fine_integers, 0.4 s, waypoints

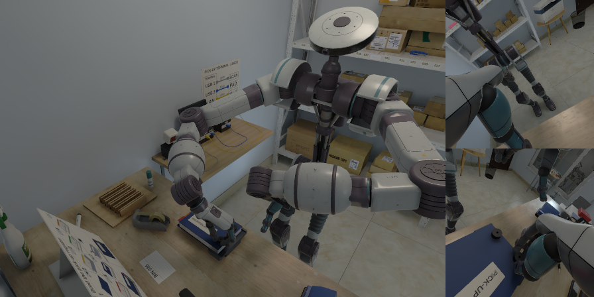R 649 -48 80, -1 -1 -100, -39 92 0, 13, tips 19 40 152, 35 74 155, 8 73 154. L 477 85 159, -1 0 -100, 100 3 -1, 119, tips 21 38 137, 30 -152 137, 6 -153 139. Base. Camera 1176 430 916, -63 -57 -52, -67 74 1
64943,-4773,8018,6221,-30654,82,1316,1919,4004,15236,3456,7409,15463,849,7312,15354,47709,8496,15889,-21825,-22528,157,11900,2147,3756,13706,2973,-15231,13741,567,-15318,13855,0,0,0

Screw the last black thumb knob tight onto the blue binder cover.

64923,-4735,8004,-3338,-31192,60,20,2551,6363,14501,3156,6109,14963,849,6412,14954,47683,8483,15923,-21826,-22527,148,11900,2193,3712,13632,2983,-15313,13766,544,-15381,13869,-1,-1,3
